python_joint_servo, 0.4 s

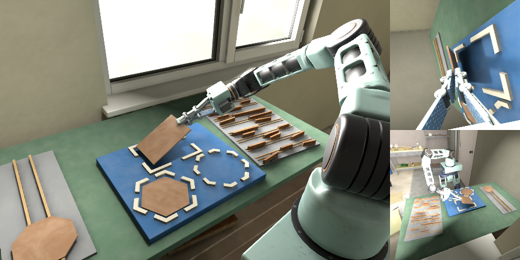R joints 65 77 47 76 16 60 -37, 589 -126 126, 34 83 -45, -4 -47 -88, 3. Torso joints 413. Base. Camera -25 387 620, 61 -57 -55, -66 -75 4
arm.servo_j([1.127, 1.338, 0.814, 1.331, 0.271, 1.043, -0.639])
arm.gripper.move(0.003)
torso.move(0.413)
base.move(0.000, 0.000, 0.000)

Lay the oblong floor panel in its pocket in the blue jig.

arm.servo_j([1.136, 1.363, 0.815, 1.337, 0.277, 1.025, -0.656])
arm.gripper.move(0.002)
